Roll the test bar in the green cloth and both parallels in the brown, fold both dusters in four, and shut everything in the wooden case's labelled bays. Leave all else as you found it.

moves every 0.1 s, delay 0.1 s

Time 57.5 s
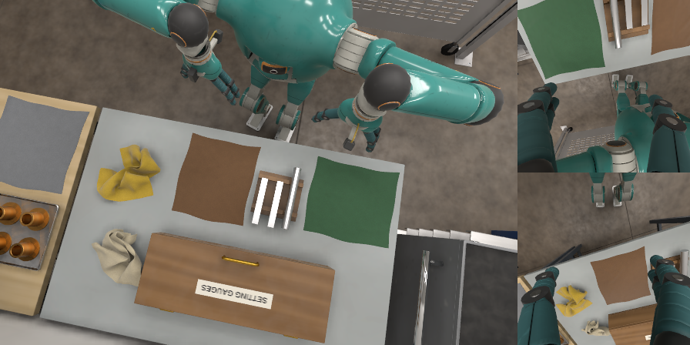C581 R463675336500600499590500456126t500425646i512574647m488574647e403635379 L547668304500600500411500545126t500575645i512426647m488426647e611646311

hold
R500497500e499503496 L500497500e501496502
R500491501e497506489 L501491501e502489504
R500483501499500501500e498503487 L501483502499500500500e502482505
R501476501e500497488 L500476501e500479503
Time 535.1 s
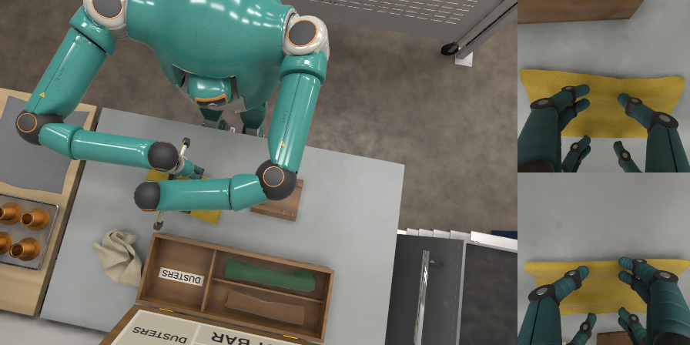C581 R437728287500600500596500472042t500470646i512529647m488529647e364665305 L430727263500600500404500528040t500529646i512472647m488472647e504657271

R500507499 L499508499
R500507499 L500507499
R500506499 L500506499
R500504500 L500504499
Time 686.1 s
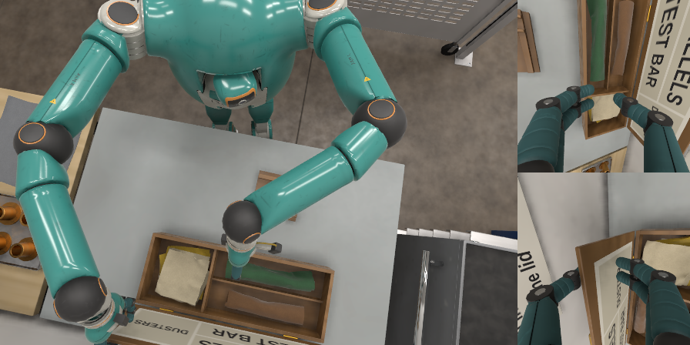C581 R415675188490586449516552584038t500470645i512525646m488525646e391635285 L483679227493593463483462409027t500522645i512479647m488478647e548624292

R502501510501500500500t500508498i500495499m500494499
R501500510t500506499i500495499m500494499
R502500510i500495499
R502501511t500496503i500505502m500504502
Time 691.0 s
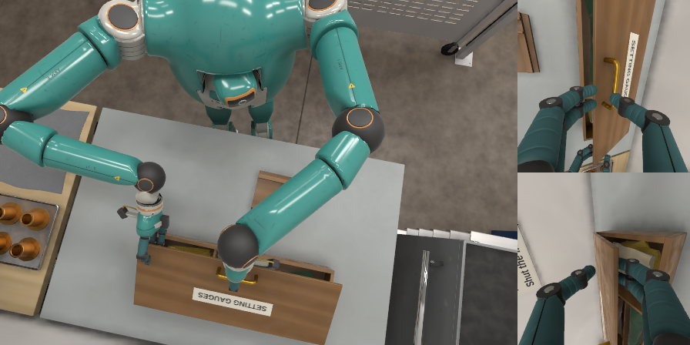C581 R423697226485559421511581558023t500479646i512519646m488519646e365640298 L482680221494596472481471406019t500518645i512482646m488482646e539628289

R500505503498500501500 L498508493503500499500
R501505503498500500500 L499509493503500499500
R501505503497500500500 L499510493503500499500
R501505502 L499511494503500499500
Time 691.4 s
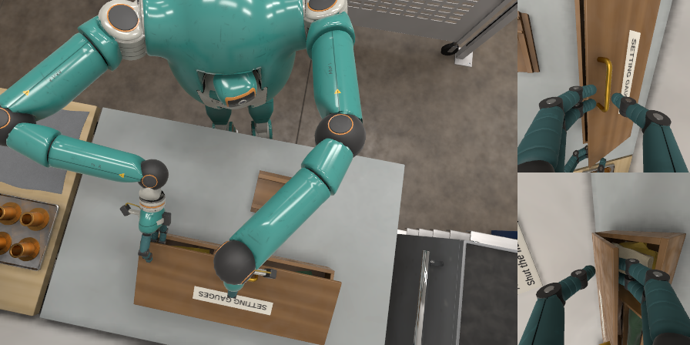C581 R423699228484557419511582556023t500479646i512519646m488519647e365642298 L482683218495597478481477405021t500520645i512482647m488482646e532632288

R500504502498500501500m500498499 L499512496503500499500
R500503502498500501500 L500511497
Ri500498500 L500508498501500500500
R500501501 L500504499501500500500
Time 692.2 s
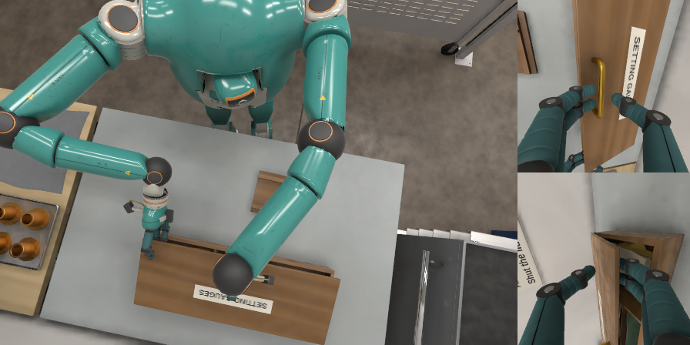C581 R424701229484553417510585552023t500479646i512520647m488520647e365644297 L481689216496598483480482404021t500520645i512482647m488482646e525637287

hold
Ri500497499 L500501500
L500503500
L500505500
L500506499
L500506499
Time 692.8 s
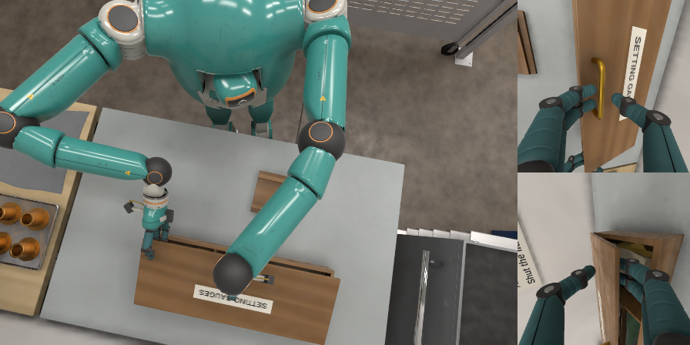C581 R424702229484553417510585553023t500479646i512519647m488520647e365645297 L481691216496598483480482404021t500520645i512482647m488482646e525638287

L500506499
L500505500
Rm500497499 L500505500
L500505499
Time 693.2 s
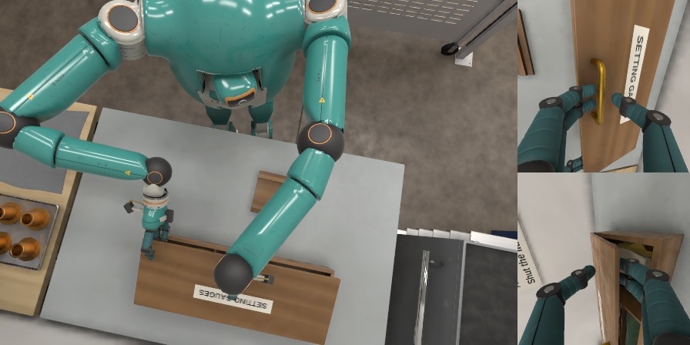C581 R424702229484553417510585553023t500479646i512519647m488520647e365645297 L481693215496598483481482403021t500520645i512482647m488482646e525639287

L500506499
L500505499500499499500
L500503500
L500502500
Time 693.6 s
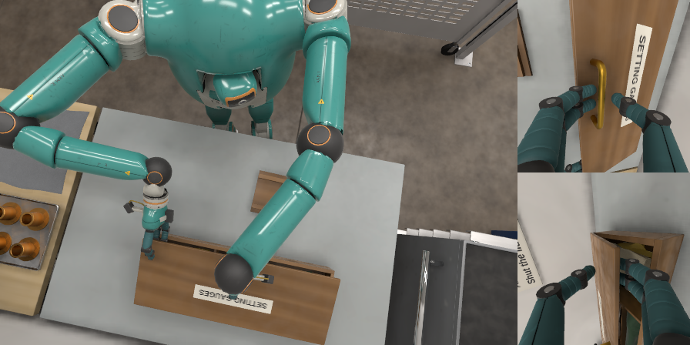C581 R424702229484553417510585553023t500479646i512520647m488520647e365645297 L481695215497598483481483403021t500520645i512482647m488482646e525640287

Ri500497498
hold
hold
Ri500497499
hold
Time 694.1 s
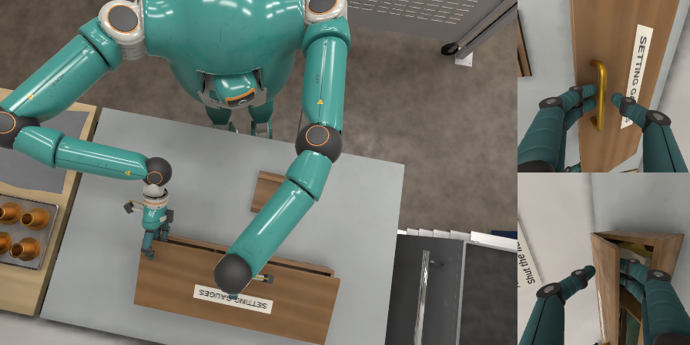C581 R423702229484553417510585552023t500479646i512520646m488520647e365645297 L481696215497598483481483403021t500520645i512482647m488482646e524640287

Lt500496500i500506499m500504500
L499500501500501501500
Lt500496500i500505500m500505500
Ri500497500 Lt500496500i500504500m500505500
L500501501t500496500i500504500m500504500
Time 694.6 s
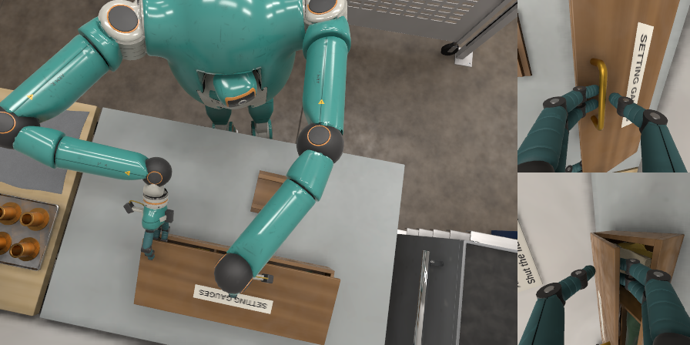C581 R423702229484553417510585552023t500479646i512520646m488520647e365645297 L481696215496598483481482403012t500516645i512487646m488486646e525640287

Lt500496500i500505500m500505500
Lt500496500i500505500m500505500
L500500500t500496500i500505500m500505500
Lt500496500i500505500m500505500
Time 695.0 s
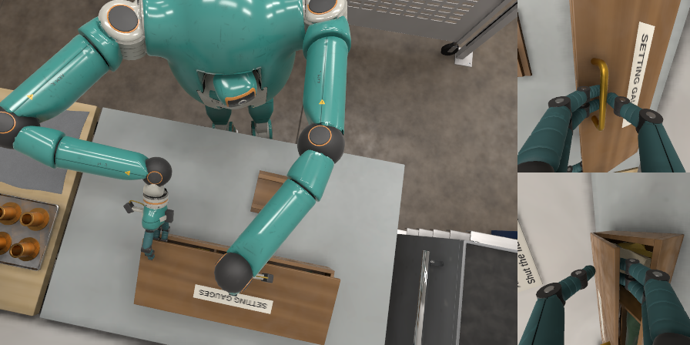C581 R423702229484553417510585553023t500479646i512520647m488520647e365645297 L481696215496598483481482403002t500511645i512492647m488491647e525640287

Lt500496500m500504500
Lt500499500i500501500m500501500
Ri500497499 Lt500497498i500503498m500503498
Lt500493496i500506497m500506497
Lt500491495i500507496m500507496
Li500507497m500507497
L500499501t500492497
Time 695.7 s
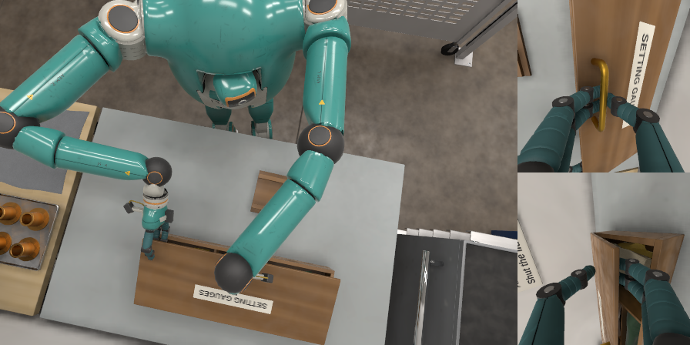C581 R423701229484553417510585552023t500479646i512519646m488519646e365645297 L481697215496598483481482403000t500507644i512496646m488496646e525641287

Lm500505498
hold
Lm500505498
L500498501
L500497500
Ri500498500m500498500 L500496500501500499500
L500496500
Ri500499500 L500496500500500500500
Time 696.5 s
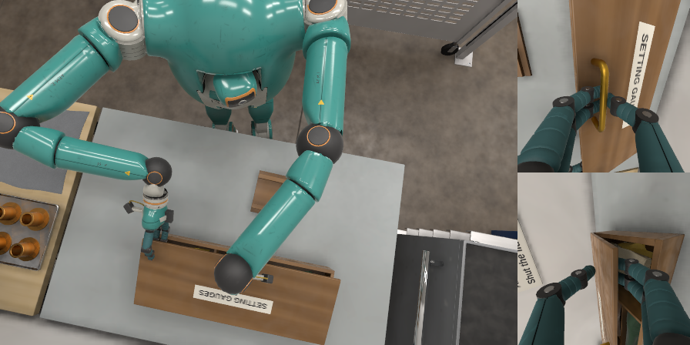C581 R423701229484553417510585552022t500479646i512518646m488518646e365644297 L481696215497599484480483403000t500506645i512497646m488496646e524641287

L500496500
Ri500501500m500501500 L500496500
Ri500502500m500502500
hold
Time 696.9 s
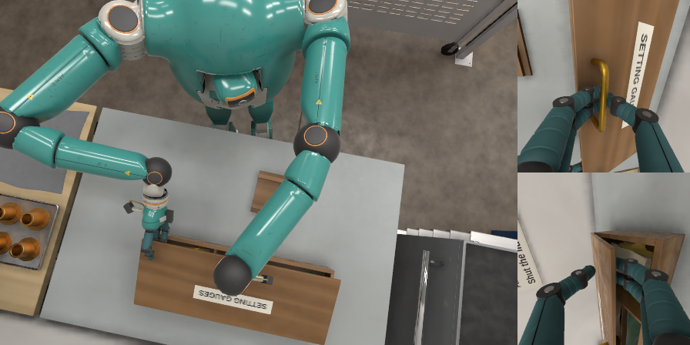C581 R423701228484553417510585552021t500479646i512518646m488517646e365644297 L481696215497599484480483403000t500506645i512497646m488496646e523641287

hold
hold
R501498506499500500500
R502496512
R503494518 L501498501
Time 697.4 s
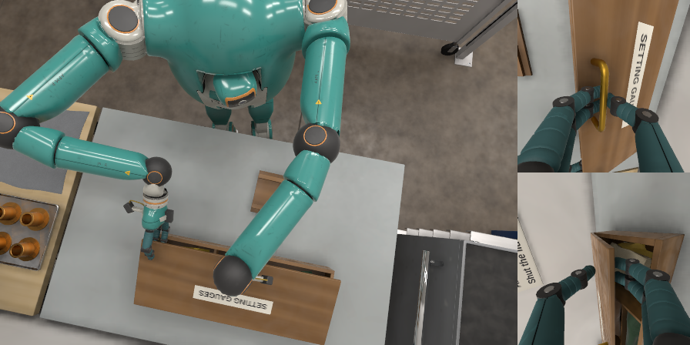C581 R424701229484553417510585552023t500479646i512519646m488519646e365644297 L481695214497599484480483403000t500506645i512497646m488496646e523641287

R505493523500501500500 Lt500491496m500506498
R505492526501501500500
R505491525502500500500
R503491522505500499500
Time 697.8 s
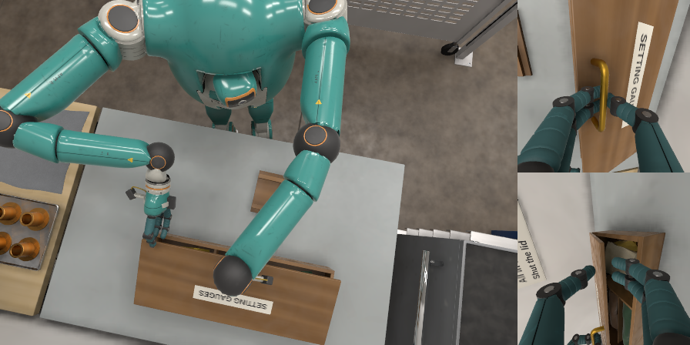C581 R425698238483553417510585552023t500479646i512519646m488519646e365643298 L481695214497599484480483403000t500506645i512497646m488496646e523641287

R501493520508500498500e497486506
R497494519509500498500
R494495519510500498500
R490495518510500498500
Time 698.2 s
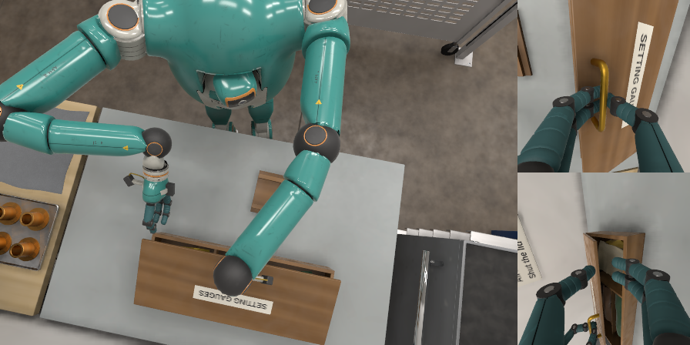C581 R426695247485561423512579560023t500479646i512519646m488519646e363638301 L481695214497599484480483403000t500506645i512496646m488496646e523641287

R488496517510500499500
R487497514509500499500
R487497511507500499500
R490499507505500499500
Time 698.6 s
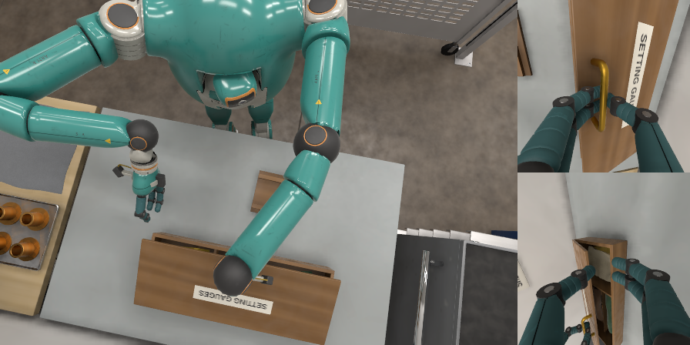C581 R421694255486572432514569571023t500479646i512519646m488519646e357634308 L481695214497599484480483403000t500506645i512496646m488496646e523641287

R493500505504500499500
hold
R499499501
hold
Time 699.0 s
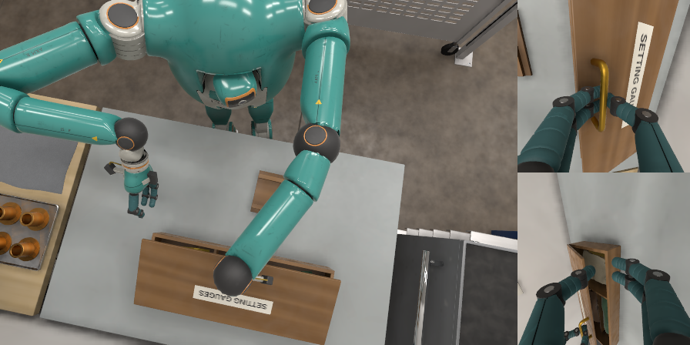C581 R418694257487576436515565575023t500479646i512519646m488519646e354633312 L481695214497599484480483403000t500506645i512496646m488496646e523641287

hold
L501499502
L501500503
L501502503
L501503504
